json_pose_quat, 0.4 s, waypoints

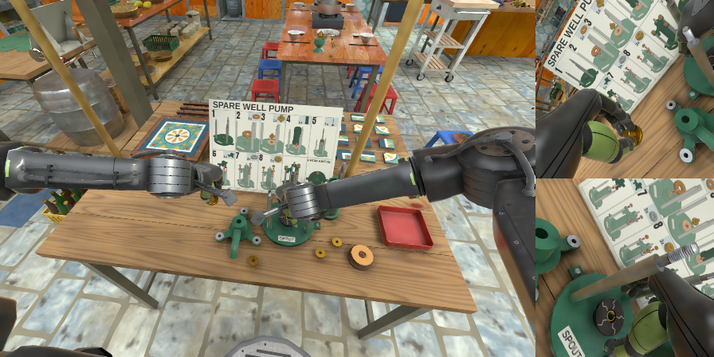R 490 2 63, 8 -18 -98, 90 44 0, 72, tips 15 3 124, 24 90 125, 6 90 125, -10 40 66, -21 39 59. L 444 209 157, 5 17 -98, -98 18 -2, 5, tips 15 -37 124, 23 -57 125, 6 -57 125, -10 -43 56, -22 -42 51. Base. Camera 102 12 629, 67 9 -74, 14 -99 0
{"right": {"position": [0.490, 0.002, 0.063], "rotation": [0.083, 0.525, 0.845, -0.054], "gripper": 0.072, "thumb": [0.015, 0.003, 0.124], "index": [0.024, 0.090, 0.125], "middle": [0.006, 0.090, 0.125], "ring": [-0.010, 0.040, 0.066], "little": [-0.021, 0.039, 0.059]}, "left": {"position": [0.444, 0.209, 0.157], "rotation": [0.071, -0.639, 0.765, 0.050], "gripper": 0.005, "thumb": [0.015, -0.037, 0.124], "index": [0.023, -0.057, 0.125], "middle": [0.006, -0.057, 0.125], "ring": [-0.010, -0.043, 0.056], "little": [-0.022, -0.042, 0.051]}, "base": [0.000, 0.000, 0.000]}

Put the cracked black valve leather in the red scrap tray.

{"right": {"position": [0.488, 0.002, 0.041], "gripper": 0.055, "thumb": [0.015, 0.012, 0.124], "index": [0.024, 0.080, 0.125], "middle": [0.006, 0.081, 0.125]}, "left": {"gripper": 0.000, "thumb": [0.016, -0.051, 0.119], "index": [0.023, -0.051, 0.123], "middle": [0.006, -0.051, 0.122]}}
